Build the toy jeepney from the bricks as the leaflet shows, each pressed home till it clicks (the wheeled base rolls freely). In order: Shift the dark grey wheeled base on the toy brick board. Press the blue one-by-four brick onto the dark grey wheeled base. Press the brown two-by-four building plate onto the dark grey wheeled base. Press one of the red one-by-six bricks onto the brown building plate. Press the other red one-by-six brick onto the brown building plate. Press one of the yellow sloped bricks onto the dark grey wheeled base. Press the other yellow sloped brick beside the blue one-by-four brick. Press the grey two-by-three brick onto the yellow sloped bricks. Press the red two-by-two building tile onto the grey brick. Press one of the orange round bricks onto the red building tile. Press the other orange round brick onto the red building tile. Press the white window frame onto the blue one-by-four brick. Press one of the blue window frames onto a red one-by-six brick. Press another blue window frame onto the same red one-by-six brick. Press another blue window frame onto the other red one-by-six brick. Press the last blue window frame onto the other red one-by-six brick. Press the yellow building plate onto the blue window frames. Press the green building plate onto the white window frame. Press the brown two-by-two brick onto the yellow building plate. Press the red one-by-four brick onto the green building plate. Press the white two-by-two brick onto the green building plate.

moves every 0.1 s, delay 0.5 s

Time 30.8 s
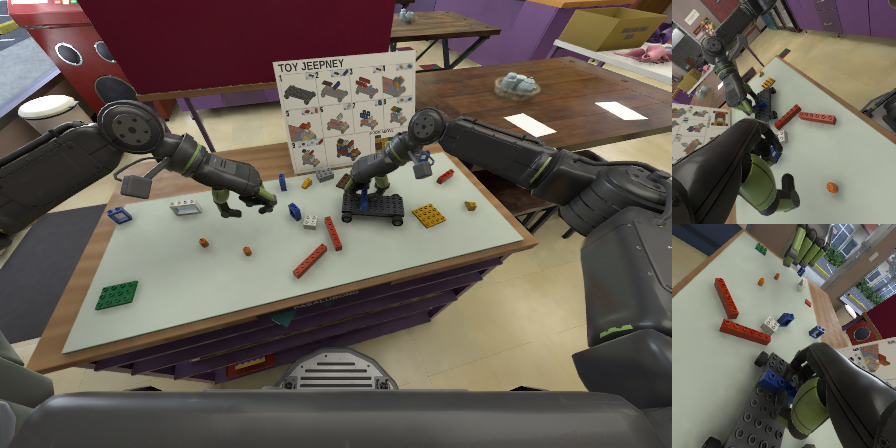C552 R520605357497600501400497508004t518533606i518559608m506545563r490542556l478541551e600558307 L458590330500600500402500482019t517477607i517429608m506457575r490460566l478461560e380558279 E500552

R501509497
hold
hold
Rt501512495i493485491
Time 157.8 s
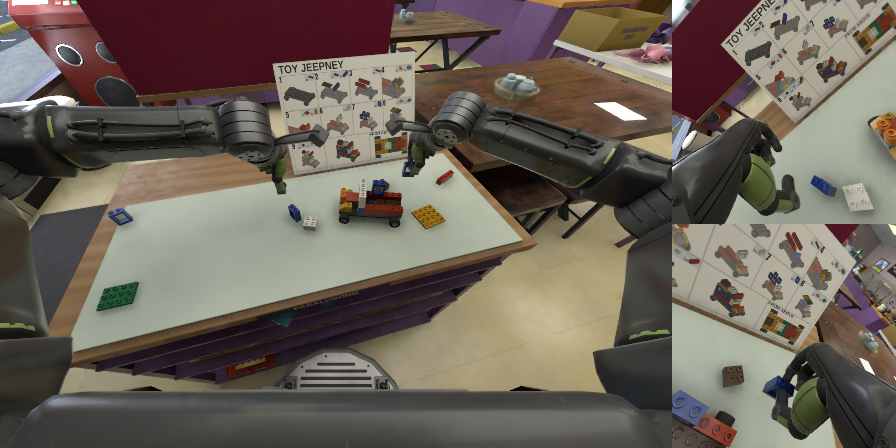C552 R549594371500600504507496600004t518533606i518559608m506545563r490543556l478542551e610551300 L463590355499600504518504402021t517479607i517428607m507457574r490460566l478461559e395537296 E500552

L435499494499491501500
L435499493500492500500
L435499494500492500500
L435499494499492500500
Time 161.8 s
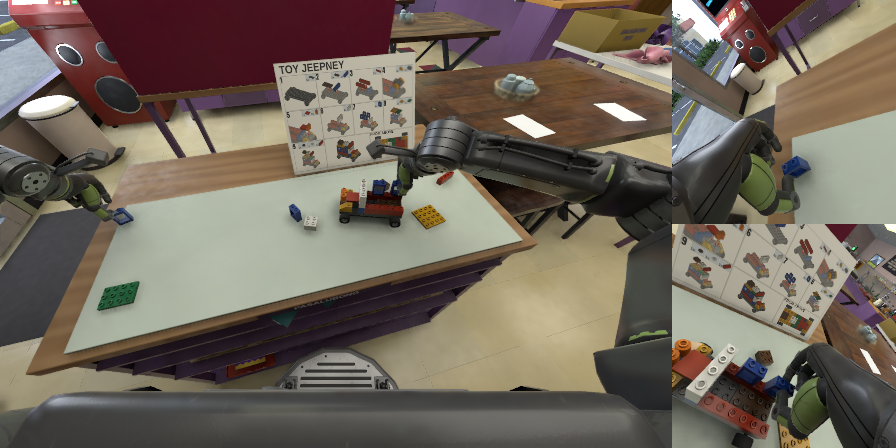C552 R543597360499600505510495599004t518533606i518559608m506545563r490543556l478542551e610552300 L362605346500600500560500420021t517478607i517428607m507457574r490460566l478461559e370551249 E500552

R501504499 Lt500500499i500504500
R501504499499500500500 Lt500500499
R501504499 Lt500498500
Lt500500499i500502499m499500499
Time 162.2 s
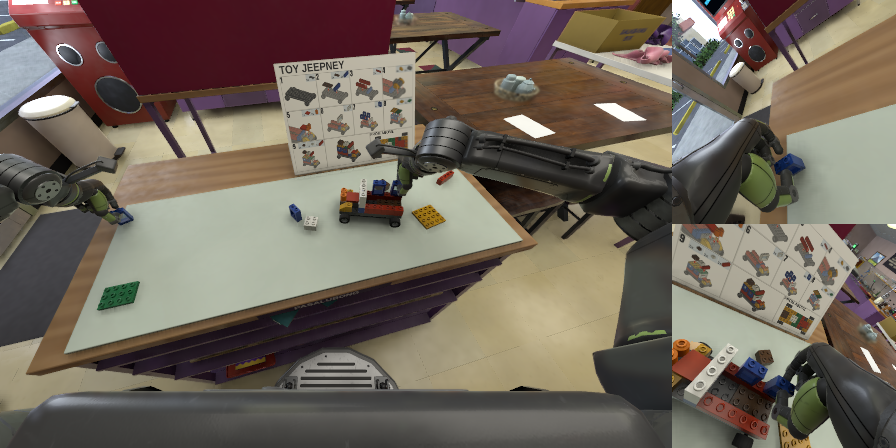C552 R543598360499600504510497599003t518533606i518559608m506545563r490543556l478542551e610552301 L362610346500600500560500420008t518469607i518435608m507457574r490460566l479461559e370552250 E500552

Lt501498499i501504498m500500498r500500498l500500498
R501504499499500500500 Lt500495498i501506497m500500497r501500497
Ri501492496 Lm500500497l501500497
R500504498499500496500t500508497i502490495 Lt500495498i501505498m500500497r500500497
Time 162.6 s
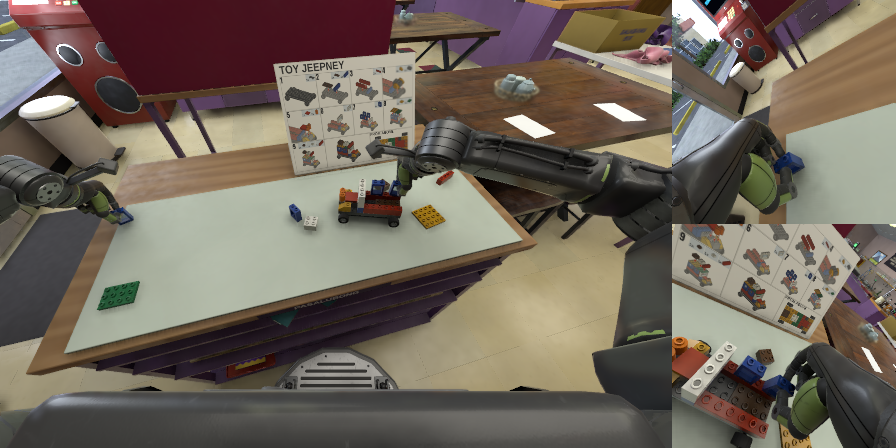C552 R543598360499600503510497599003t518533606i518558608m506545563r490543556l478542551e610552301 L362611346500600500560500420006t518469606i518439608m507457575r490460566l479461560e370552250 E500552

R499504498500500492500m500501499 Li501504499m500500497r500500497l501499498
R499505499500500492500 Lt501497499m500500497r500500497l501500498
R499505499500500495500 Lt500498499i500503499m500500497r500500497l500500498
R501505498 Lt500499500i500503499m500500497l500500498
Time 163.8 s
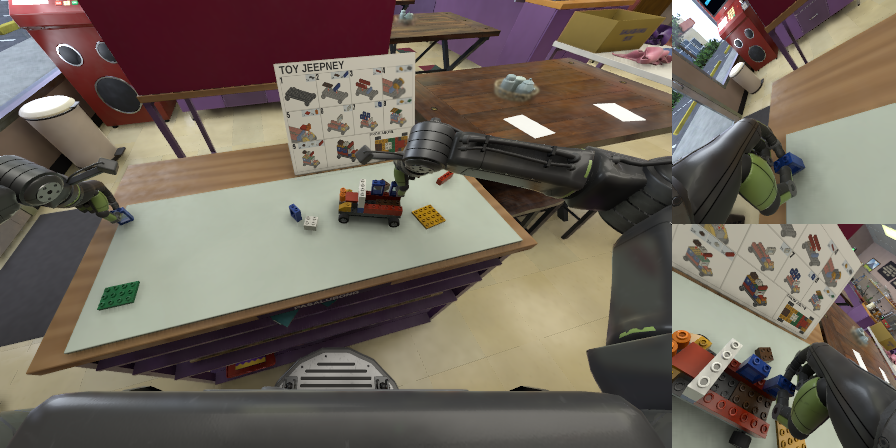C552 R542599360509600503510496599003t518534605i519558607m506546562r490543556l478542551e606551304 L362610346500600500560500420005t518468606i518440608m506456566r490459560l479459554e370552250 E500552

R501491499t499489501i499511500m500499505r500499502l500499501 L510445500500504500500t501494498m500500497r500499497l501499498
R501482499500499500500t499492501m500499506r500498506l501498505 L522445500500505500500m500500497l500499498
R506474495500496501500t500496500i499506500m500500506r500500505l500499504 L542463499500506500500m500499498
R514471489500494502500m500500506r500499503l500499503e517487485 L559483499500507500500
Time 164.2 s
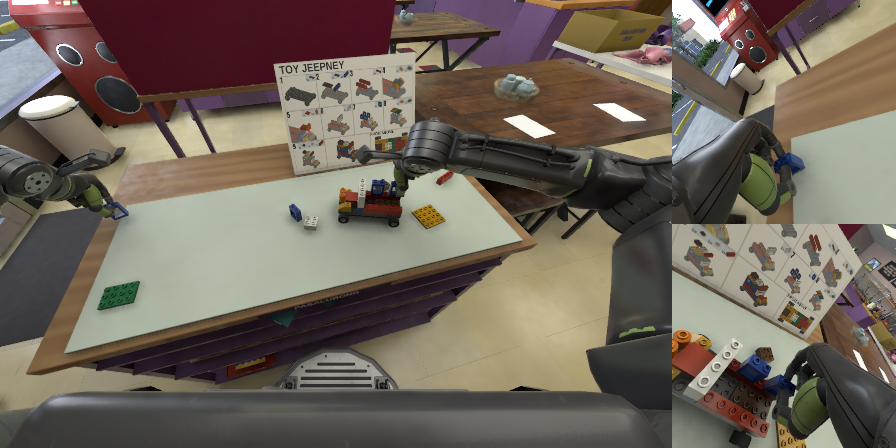C552 R542599360509600503510496599005t518533605i518560607m506546562r490543556l478542551e606551304 L362604346500600500559500420003t517467606i518441607m507456568r490459560l478460555e370551250 E500552

R528478478499492502500m500499505r500500502l500500502e532491470 L567494500500508501500
R539487468499489503500m500499504e542497455 L568498500500508500500m500499499r499499499l500500499e506492520
R544494463498487503500r500500502l500500502 L568500500500507500500
R545495463498487503500m500500501r500500502l500500502 L567498500500508500500
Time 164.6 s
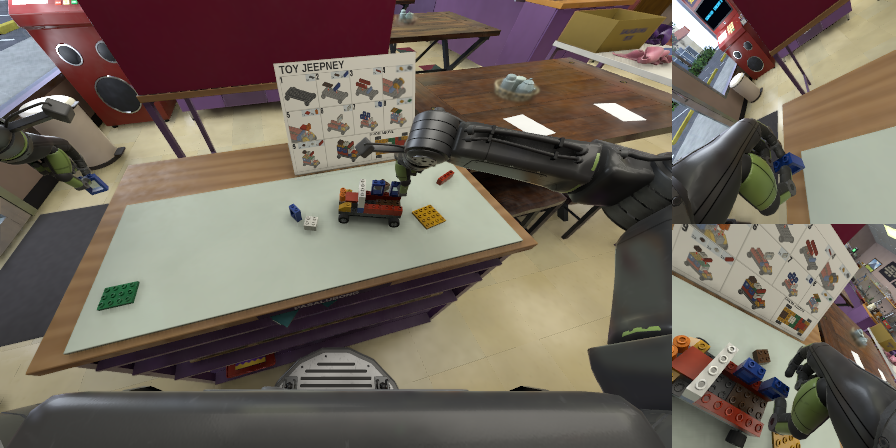C552 R543592359509600502507497600020t517523607i517571607m506545568r490541561l479540555e608549303 L372580346500600501553501415003t518467606i518441607m507456564r490458557l478458552e370548251 E500552

R542499465498488503500m500500501 L566500500499508500500
R537499469499490503500r500500502 L566500500500508499500
R530503475498492502500 L566499500500509499500e520487538
R523508480498494501500r500499501l501499501 L566499500500509500500
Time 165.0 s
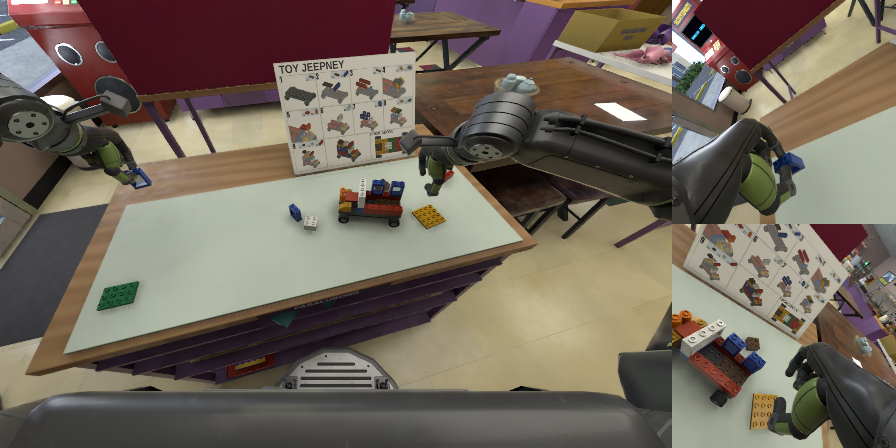C552 R555586349505600503494498600019t517523606i517571607m506544573r490541563l478540557e619546291 L397579347499600501544501410004t518467606i518441607m507455563r490457556l478458551e371546257 E500552

R513512489 L566499500500508500500
R504513496500499500500 L566500500500508499500
R500508500500499500500 L566500501500509499500e538489540
L566500501501509500500e543488538
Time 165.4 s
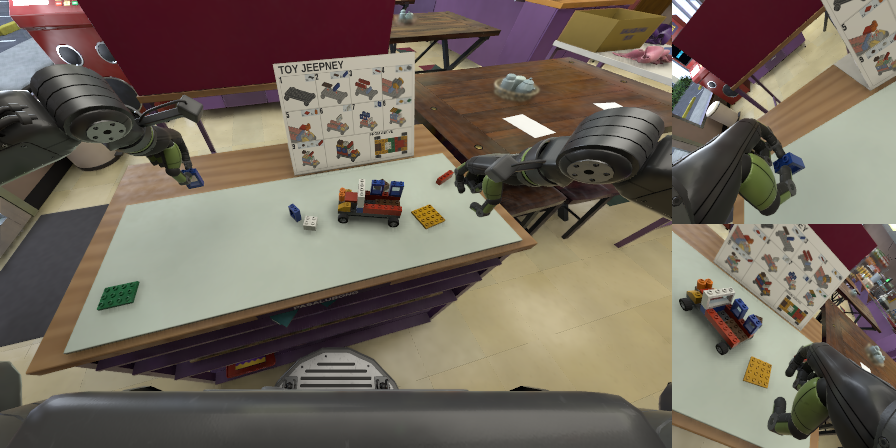C552 R572586335501600502478499597019t517523606i517571607m506544574r490541565l478540559e634549264 L427579348499600501532501405004t518467606i518441607m507454563r490457556l478458551e376543272 E500552

L566499500501508500500
L566499499500508500500
L565499500500508499500
R499499499 L565499500501507499500e554495523
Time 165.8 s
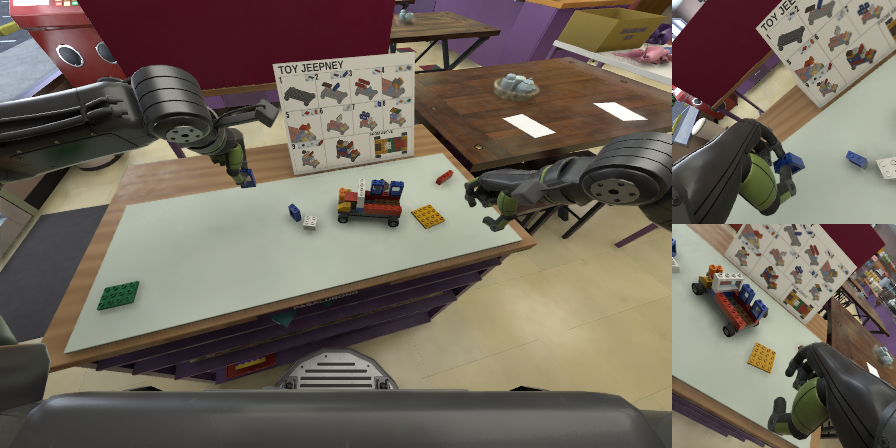C552 R577591331500600500473500596019t517523606i517571607m506544574r490540566l479539560e636550253 L456579348499600501520501402004t518467606i518441607m507454563r490457556l478458551e388538290 E500552

L565499500501507499500e557494518
L564500499501507500500e558498514
L559505499501506500500e554503510
L551512500501505499500e547507506
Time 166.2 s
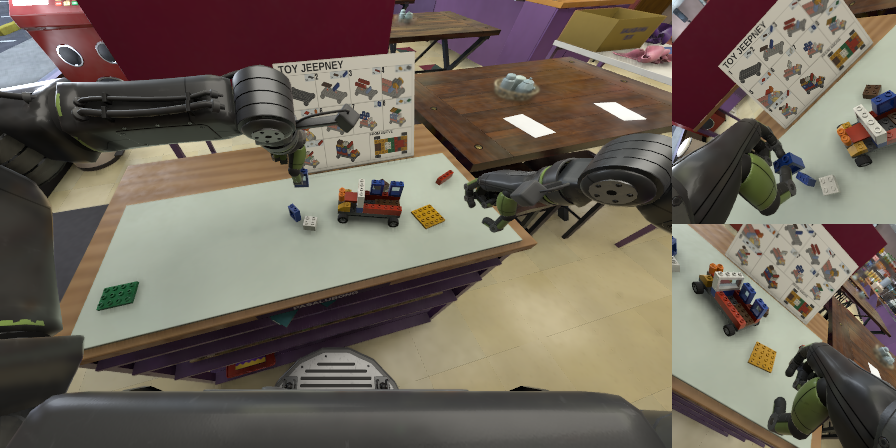C552 R577591331500600500473500596019t517523606i517571607m506544574r490540566l479539560e636551253 L485579349499600502507502400004t518467606i518441607m507454563r490457556l478458551e409534307 E500552

L532523500500504499500e529513504
L512530499500503499500e511518504
L501526499e502515503
L498518499e501511502
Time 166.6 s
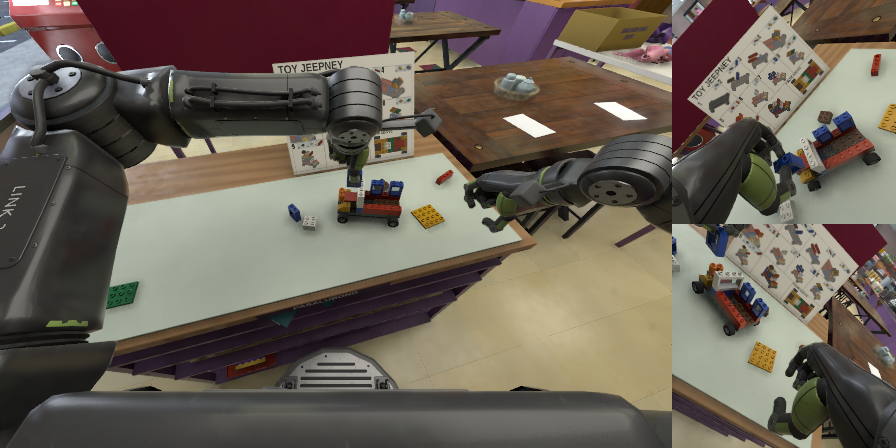C552 R577591331500600500473500596019t517523606i517571607m506544574r490540566l479539560e636551253 L514580349499600502497502400004t518467606i518441607m507454563r490457556l478458551e434532315 E500552

L498509499e501506501
L499502499e501501500
hold
hold
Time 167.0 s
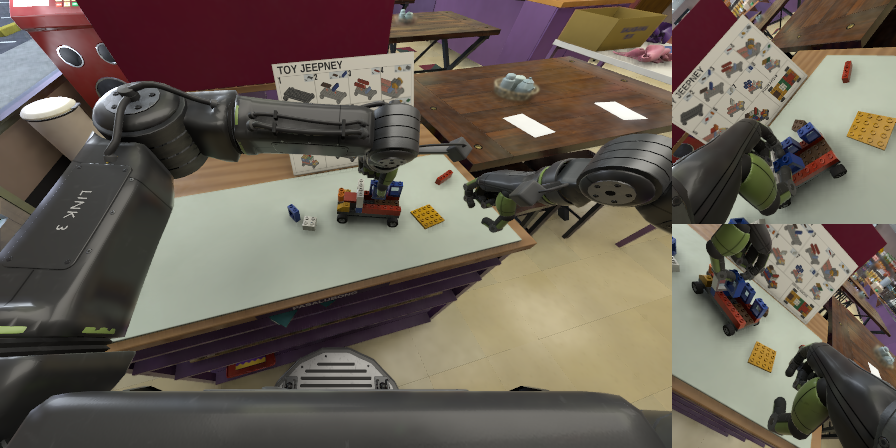C552 R576591331500600500473500596019t517523606i517571607m506544574r490540566l479539560e635551253 L526592349500600502492502400004t518467606i518441607m507454563r490457556l478458551e447539318 E500552

hold
hold
L498499500
R497498499 L497499499
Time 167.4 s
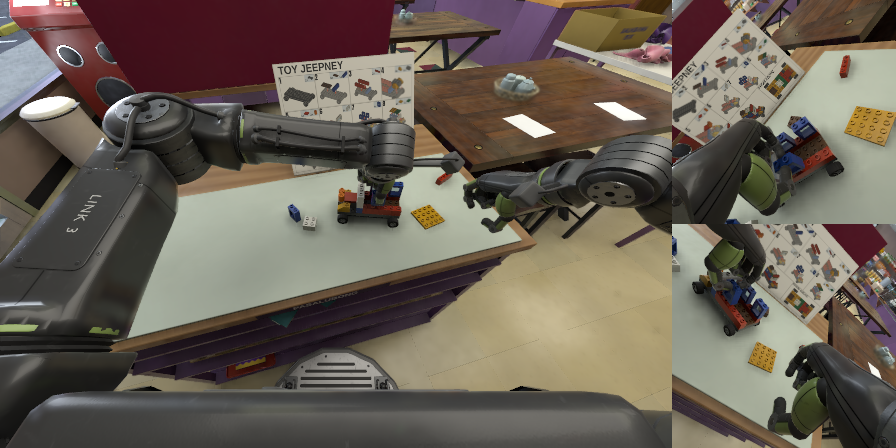C552 R576591331500600500473500596019t517523606i517571607m506544574r490540566l479539560e635550253 L526595349500600502492502400004t518467606i518441607m507454563r490457556l478458551e447540318 E500552

hold
hold
hold
L499502500500499500500
L498505500
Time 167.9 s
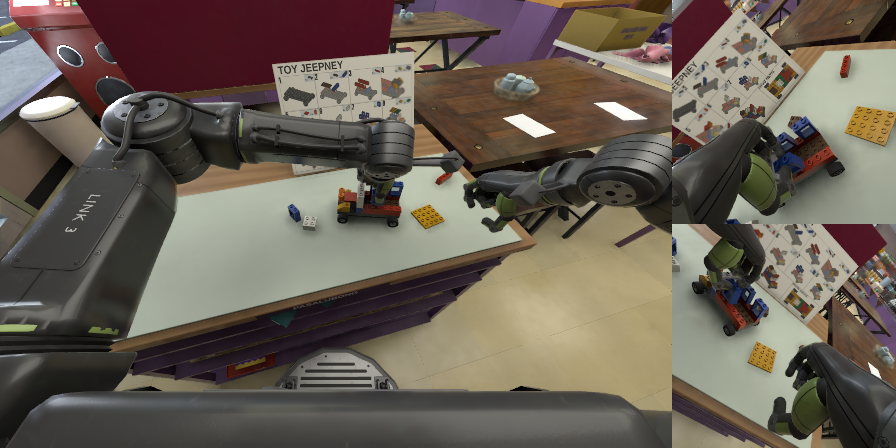C552 R576591331500600500473500596019t517523606i517571607m506544574r490540566l479539560e635551253 L526595350500600502492502400004t518467606i518441607m507454563r490457556l478458551e447540318 E500552

L498505499500499499500
L499503499
hold
hold
hold
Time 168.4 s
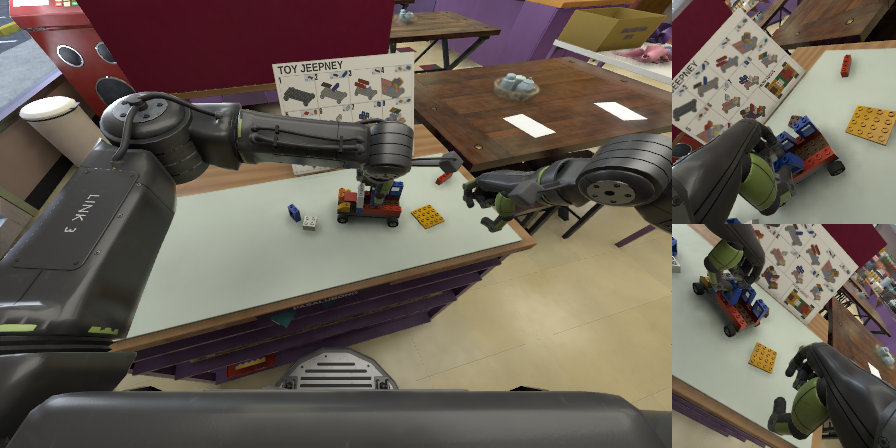C552 R576591331500600500473500596019t517523606i517571607m506544574r490540566l479539560e635551254 L526595350500600502492502400004t518467606i518441607m507454563r490457556l478458551e447540318 E500552

L499501499500500501500
L499502499500500502500
L499503499500500502500
L499504499500500502500
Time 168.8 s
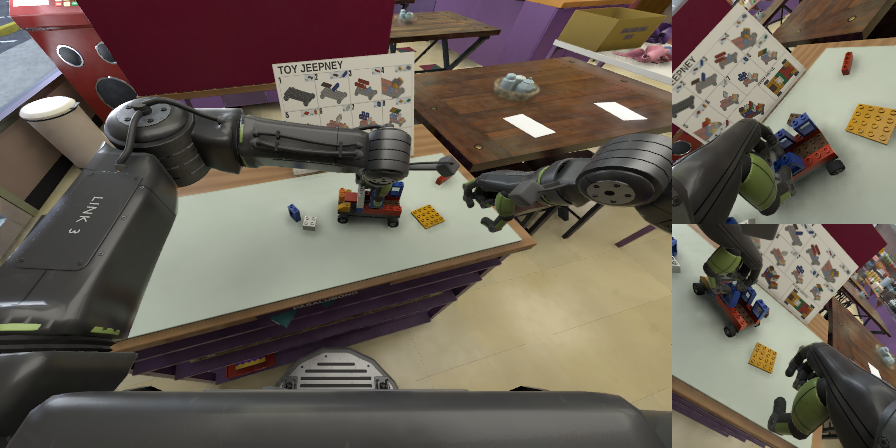C552 R576591331500600500473500596019t517523606i517571607m506544574r490540566l479539560e635551253 L526597350501600502493502400004t518467606i518441607m507454563r490457556l478458551e446542318 E500552

L499505499
R499499500 L499504499
L498503499
hold
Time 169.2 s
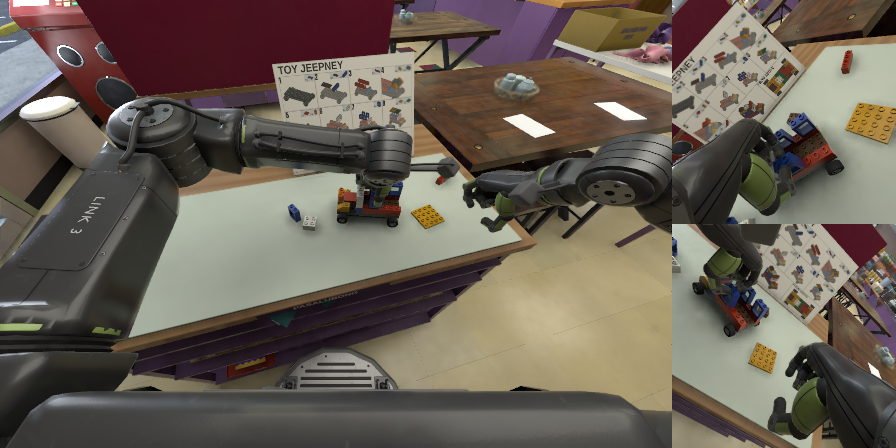C552 R576591331500600500473500596019t517523606i517571607m506544574r490540566l479539560e635551254 L526597350499600502493502400004t518467606i518441607m507454563r490457556l478458551e447542318 E500552

hold
hold
L499502500t500497499i500503500
L499500500t500499500i500501500
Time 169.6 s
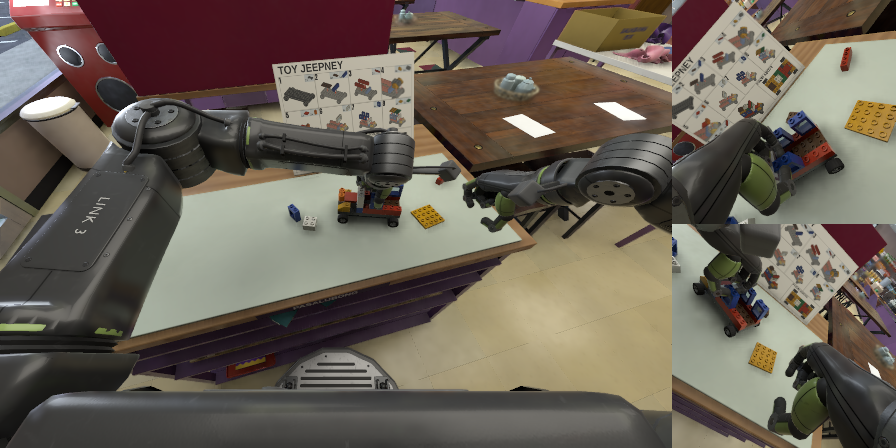C552 R576591331500600500473500596019t517523606i517571607m506544574r490540566l479539560e635551254 L526598350498600502493502400004t518466605i518441607m507454563r490457556l478458551e448542319 E500552

L499499500t500502500i500498500
L499498500t500504500i500497499
L498489500t499509500i499492500m500501502r500501501l500501501
L495480500500502500500t499512501i498488500m500501505r500500503l500500503
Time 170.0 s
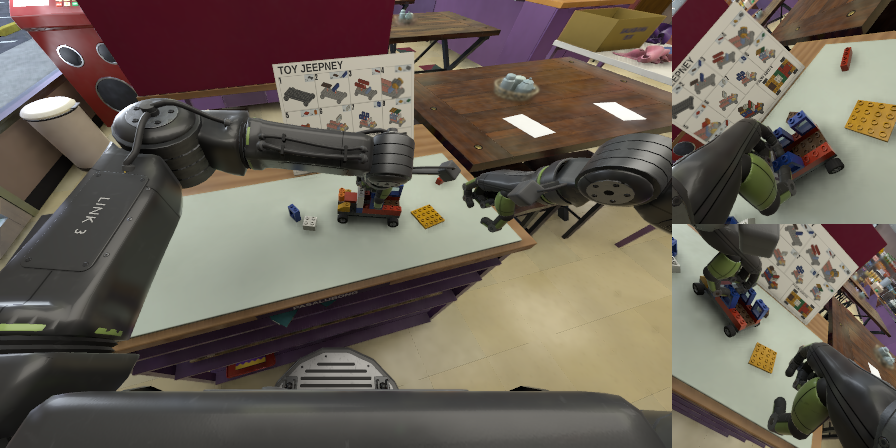C552 R576591331500600500473500596019t517523606i517571607m506544574r490540566l479539560e635551254 L526598350498600502493502400004t518466605i518441607m507454563r490457556l478458551e448542319 E500552

L479479500500507500500t499509502m500500506r500501505l500501504e474486497
L461483500500512500500t499504500i499495500m500500506r501503505l501502506
L446490501499518499500i500499501m500500505r500502505
L438496501499523499500m500501505r500501504l501500502
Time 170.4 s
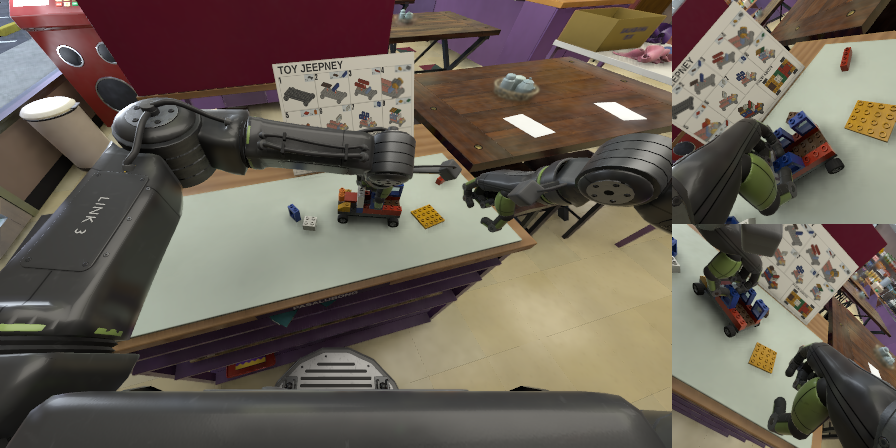C552 R576591331500600500473500596019t517523606i517571607m506544574r490540566l479539560e635551254 L526597350497600502493502400010t517471606i518437607m507455563r490457556l478458551e448541318 E500552

L435499501499525499500r500499503l501500502e422508472
L437500501499526499500r500500502
L440505502499525499500r500500502
L446512501499522500500
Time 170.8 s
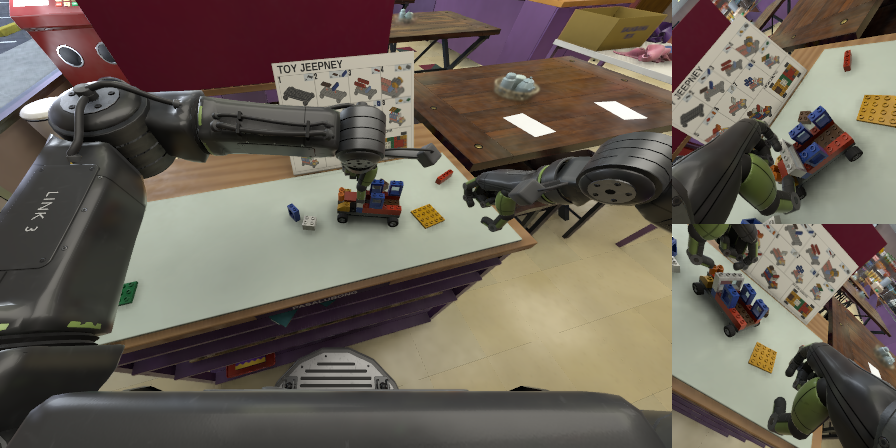C552 R576591331500600500473500596019t517523606i517571607m506544574r490540566l479539560e635550254 L511589350498600502475502403023t516479606i517427607m507455570r490460562l478460557e428538315 E500552

L464522501499517500500
L484531500499512500500
L495529500500507500500
L499520500500504500500e499506499
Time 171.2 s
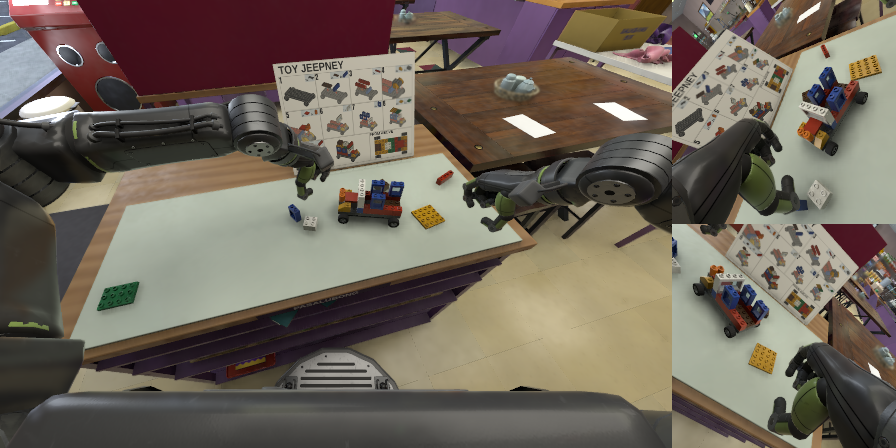C552 R576591331500600500473500596019t517523606i517571607m506544574r490540566l479539560e636551253 L484591351500600501441501419022t516479606i517428608m507456574r490460565l479461559e398543301 E500552

L499510499
hold
L500500499
hold
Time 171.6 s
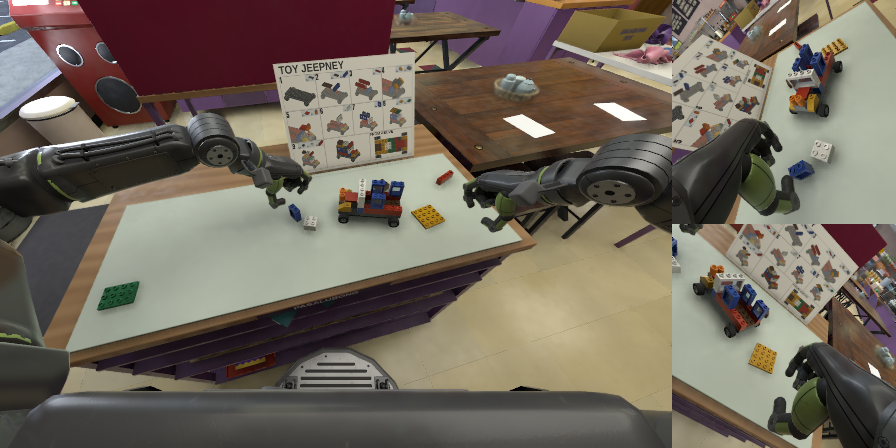C552 R576591331500600500473500596019t517523606i517571607m506544574r490540566l479539560e636551253 L474602351501600500427501432022t516479606i517428608m507456574r490460566l479461559e391551295 E500552

hold
hold
L499505500t501489500i501512500
L499510500500499501500
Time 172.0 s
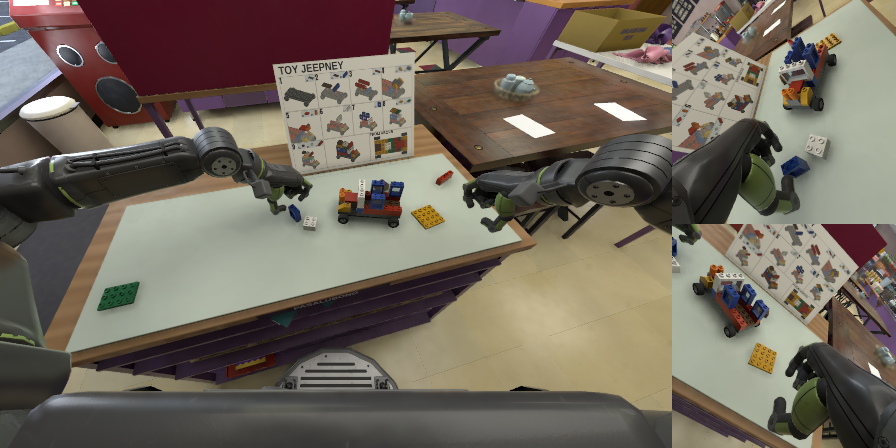C552 R576591331500600500473500596019t517523606i517571607m506544574r490540566l479539560e636551253 L474605351501600500425500433022t516479606i517428608m507456574r490460566l479461559e391551295 E500552

L499511499t501490501i500505500
L500509499t500498500i500501499
L500505499t500504499i500503498m500500499r500500499l500500499
L499502500t500503500i500503500m500500501r500501500l500501500
Lt500499500r500501500
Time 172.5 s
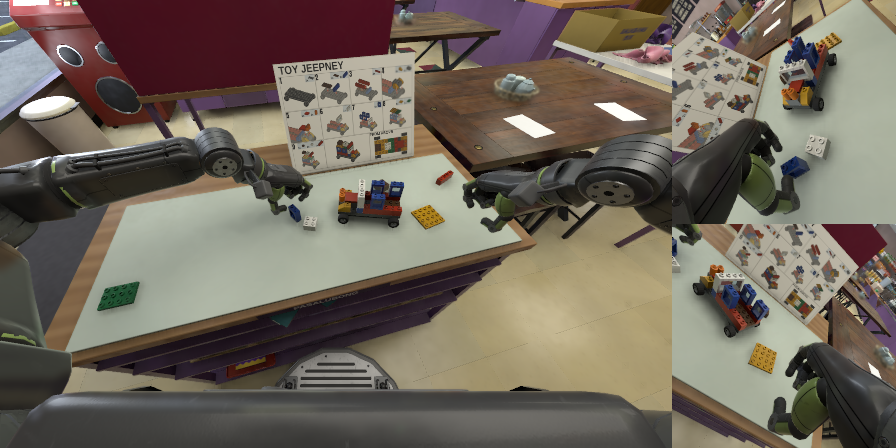C552 R576591331500600500473500596019t517523606i517571607m506544574r490540566l479539560e636551253 L474606351500600500426500433019t516477606i517430608m507456574r490460566l479461559e391552295 E500552

Lr500500501l500500501
hold
Lt501498499i501503499m500500499r500499499l500499500
Lt501496498i501505497m500500497r500500497l501500497
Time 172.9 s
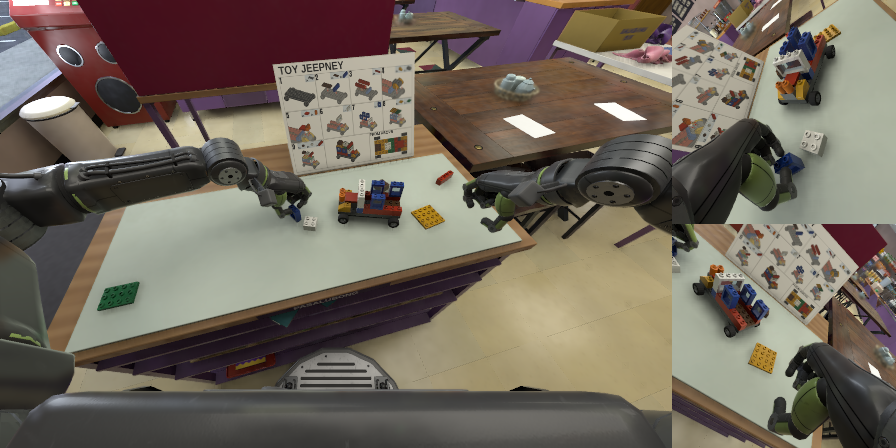C552 R576591331500600500473500596019t517523606i517571607m506544574r490540566l479539560e636551253 L474611351500600500426500433008t517471606i518438607m507456573r490460566l479461559e392553296 E500552

Lt501495498i501507497l501500497
L500497499m500500497r500500497
L500488499m500500497r500500497l501500497
L499477499501499499500t500494498i501506498m500500497r500500497
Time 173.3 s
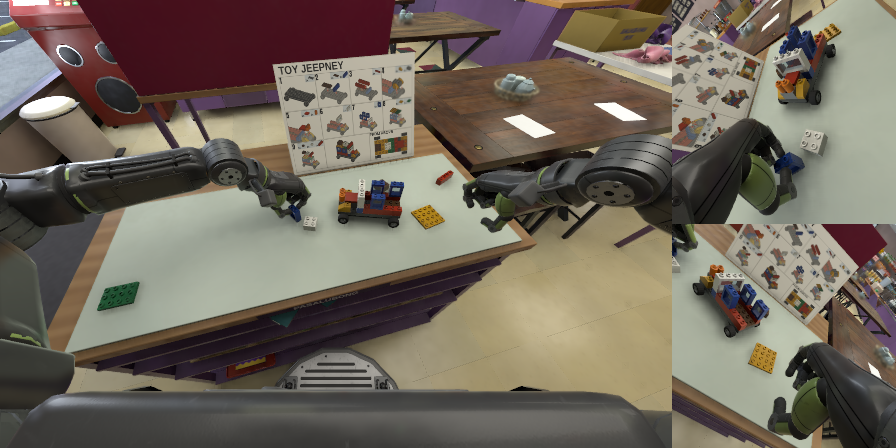C552 R576591331500600500473500596019t517523606i517571607m506544574r490540566l479539560e636551253 L474611351499600500426500433006t517469606i518439608m507456574r490460566l478461560e392554296 E500552

L499464499500496499500m500500497r500500497
L501452499500493500500m500500497r500500497l500500498
L510445499500489501500e509470506
L522446499500486500500m500500497r500499497l500499498e519467513
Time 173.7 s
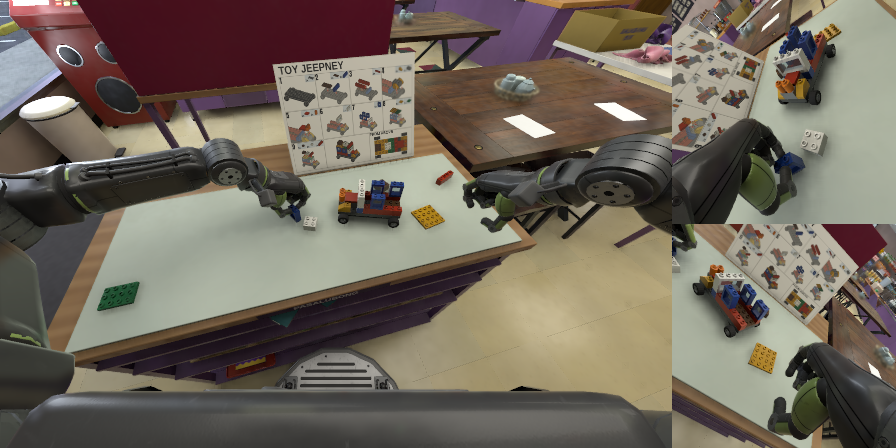C552 R576591331500600500473500596019t517523606i517571607m506544574r490540566l479539560e636551253 L474610351499600500426499433004t518467606i518441607m507456571r490460563l479461557e392553296 E500552

L541464497499484500500e535473524
L558484496500483500500m500500497l500499499e551478532
L566495496500483501500e562482533
L567498497500482500500m500499498r499499499l500499499e570485529
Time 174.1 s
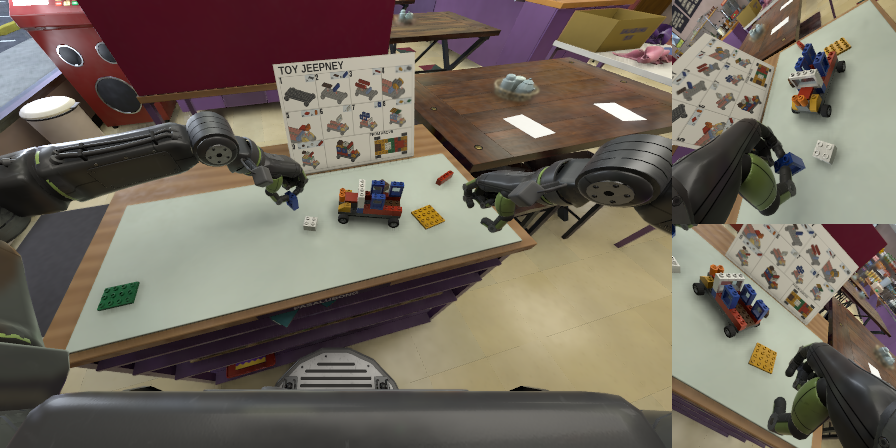C552 R576591331500600500473500596019t517523606i517571607m506544574r490540566l479539560e636551253 L475593351500600501432500427003t517467606i518441608m507456567r490460559l479461554e393544296 E500552

L566499496500482500500e573488522
L565500495501483500500e577492515
L562504495501485499500r500498499e573495507
L555511496500487499500e566504502
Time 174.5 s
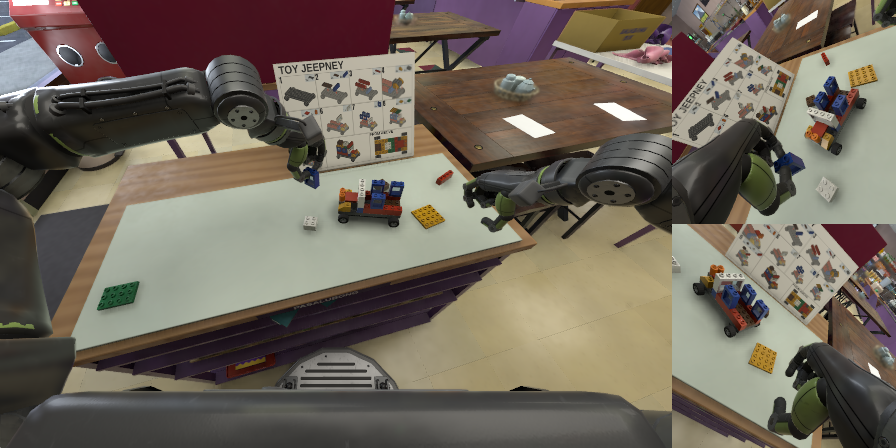C552 R576591331500600500473500596019t517523606i517571607m506544574r490540566l479539560e636551254 L491580350500600500449500414003t517467606i518441608m507456564r490459557l479460552e406535305 E500552

L536521497500490500500e545521503
L516530497501493500500e524528504
L503528499501496499500e509527504
L499520499e503524503
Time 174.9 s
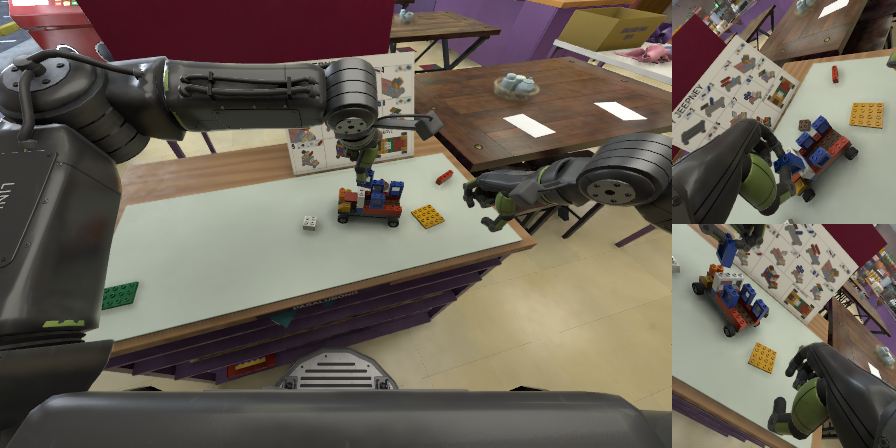C552 R576591331500600500473500596019t517523606i517571607m506544574r490540566l479539560e635551254 L524580349499600500476500403004t517467606i518441608m507455563r490459556l478459551e445529316 E500552

L499510499e501515502
hold
hold
hold
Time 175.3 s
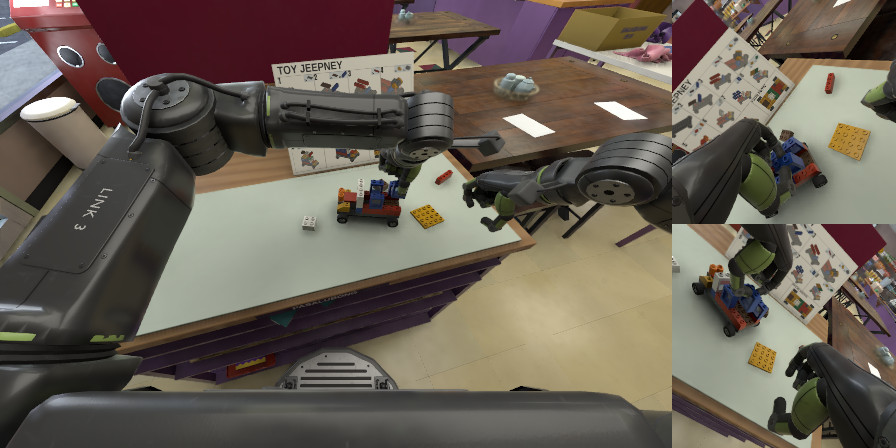C552 R576591331500600500473500596019t517523606i517571607m506544574r490540566l479539560e635551254 L537589349499600500489499401004t517467606i518441608m507455562r490457556l478459551e457536317 E500552

L499501498502498499500
L498502498504497499500
L499503498503498500500
L499503499501499500500
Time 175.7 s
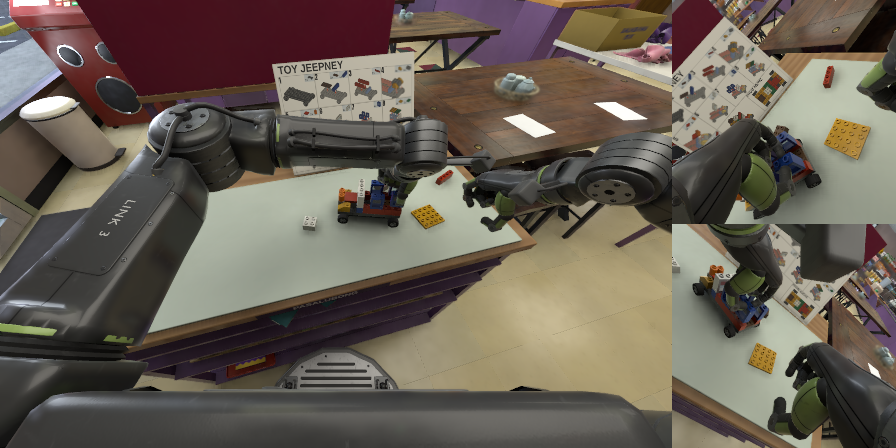C552 R576591331500600500473500596019t517523606i517571607m506544574r490540566l479539560e635551254 L538595349500600500490500400004t517467606i518441608m507455562r490457556l478459551e458543318 E500552

L499503500
L499502500e501507500
R499499499e500500499 L499501499e501508500
hold
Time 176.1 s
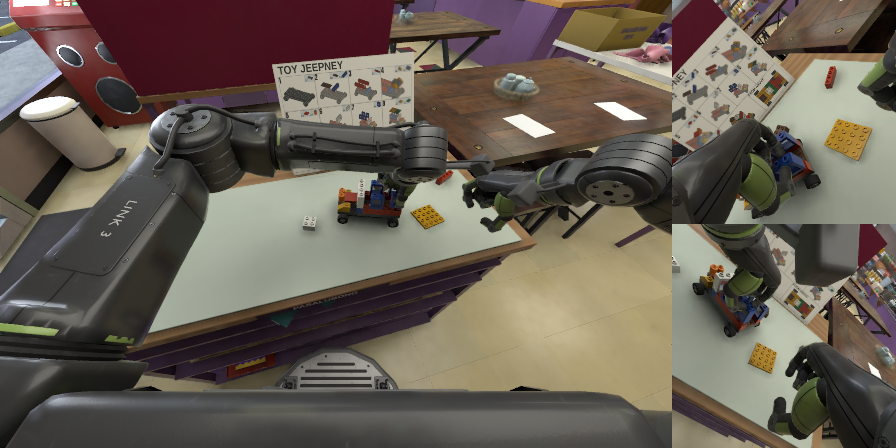C552 R576591331500600500473500596019t517523606i517571607m506544574r490540566l479539560e635551254 L538596349501600503493503400004t517467606i518441608m507455562r490457556l478459551e458543318 E500552

hold
hold
L499501499
L499503499
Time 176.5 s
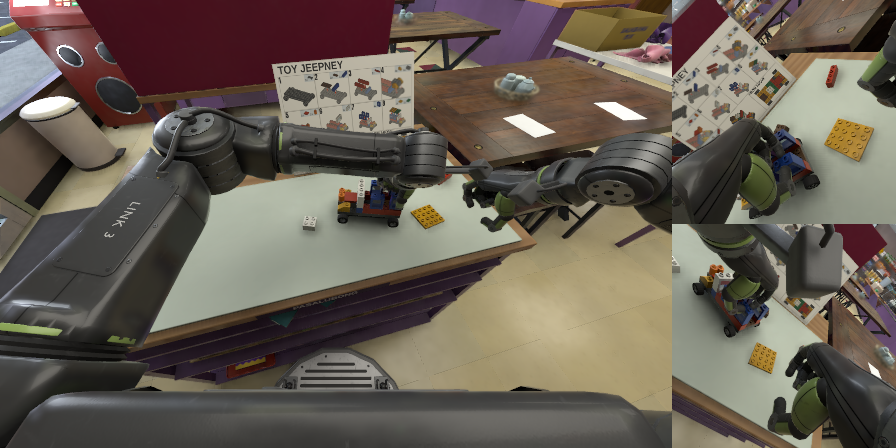C552 R576591331500600500473500596019t517523606i517571607m506544574r490540566l479539560e635550254 L538597349501600504494504400004t517467606i518441608m507455562r490457556l478459551e458544318 E500552

L498504499499500501500
L498505499
hold
hold
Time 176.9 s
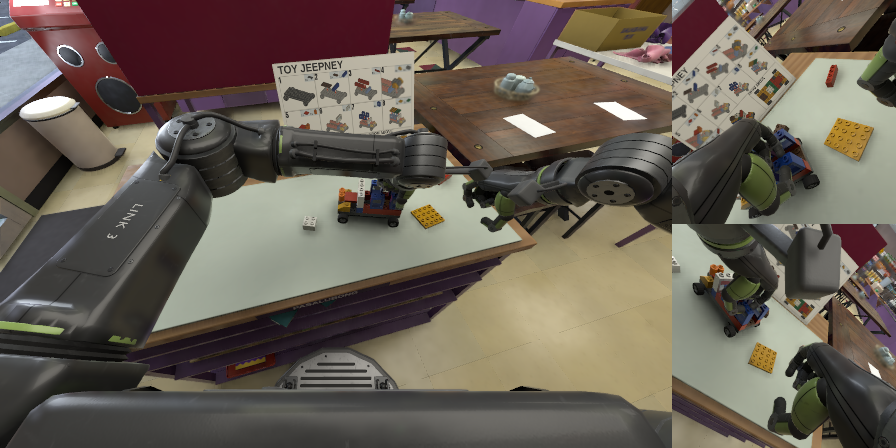C552 R576591331500600500473500596019t517523606i517571607m506544574r490540566l479539560e635550254 L538597349501600504494504400003t517467606i518441608m507455562r490457556l478459551e458546318 E500552

R499498500t499495500i499506500 L499501499t501497499i501505498
Rt498490504i498510504 L500499499t500499500i500502500
Lt500501500i500499500
R499498499 L499497500t500503500i500497500
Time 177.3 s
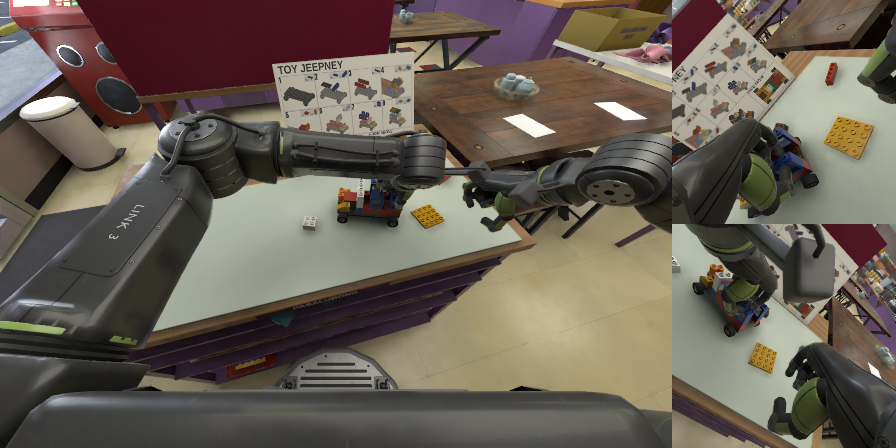C552 R576591331500600500473500596019t517523606i517571607m506544574r490540566l479539560e635550254 L537598349500600503494503400003t517466606i518441607m507455562r490457556l478459551e458546318 E500552

L499488500t500505499i500495499
L497478499500501500500t498516500i498482499m500501505r500502504l500500503
L485474494500503500500t498518505i497480503m500501506r500501504l500501503
L469475489500506500500t498513504i497486504m500500506r500502507l501502506
